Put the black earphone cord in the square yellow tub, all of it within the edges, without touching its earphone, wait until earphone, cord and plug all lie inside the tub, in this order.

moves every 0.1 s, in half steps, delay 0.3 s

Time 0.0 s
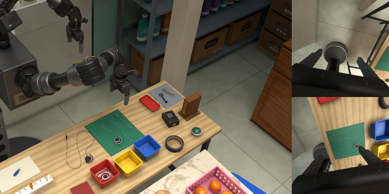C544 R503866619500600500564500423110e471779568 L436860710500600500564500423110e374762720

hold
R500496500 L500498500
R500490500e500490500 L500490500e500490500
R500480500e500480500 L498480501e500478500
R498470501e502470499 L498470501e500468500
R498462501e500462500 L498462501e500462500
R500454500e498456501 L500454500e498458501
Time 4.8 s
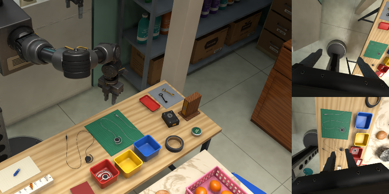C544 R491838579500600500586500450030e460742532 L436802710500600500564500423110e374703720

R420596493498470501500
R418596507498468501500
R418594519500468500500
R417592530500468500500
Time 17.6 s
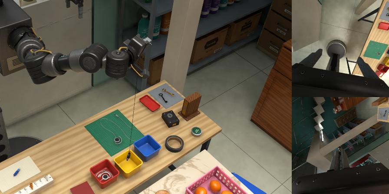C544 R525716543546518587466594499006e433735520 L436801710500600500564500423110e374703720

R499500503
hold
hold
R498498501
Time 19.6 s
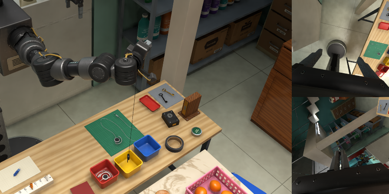C544 R525720544535516593467594496006e439739520 L436802710500600500564500423110e374703720

R504576499501500502500
R501574496499500504500
R461560489497502503500
R415542483494506502500
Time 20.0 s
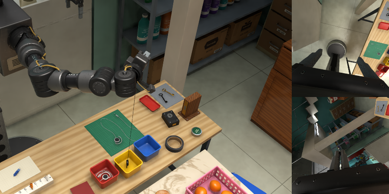C544 R526733544534515593467594497006e435747515 L436801710500600500564500423110e374703720

R388536485493510504500
R390540497492512507500
R434548531490514507500e400488496
R491554566487516506500
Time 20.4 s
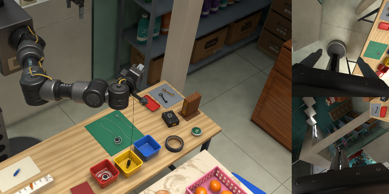C544 R521746542536516592465594497006e423753509 L437802710500600500564500423110e374703720

R543548579480514496500
R577536572472510484500
R595528556469510480500
R600522538471510482500
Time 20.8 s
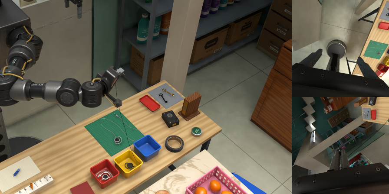C544 R503757548546524586461592495006e402752507 L435801710500600500564500423110e374703720

R605520513475510487500
R610520489478510490500e590466535
R604522463482512495500e584462541
R598528444484516503500e580474540
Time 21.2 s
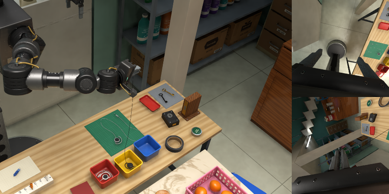C544 R522764560555535576471593478006e415742511 L436802710500600500564500423110e374703720

R580536429492522515500e568496529
R560546416500530527500
R532558408511544541500
R507566408518558551500
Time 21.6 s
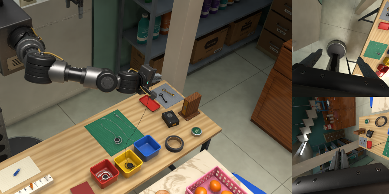C544 R544770554561544565471590467006e433735519 L436802710500600500564500423110e374703719

R477566419523568554500
R451562431527572552500
R430556451529574547500
R416554466530574543500
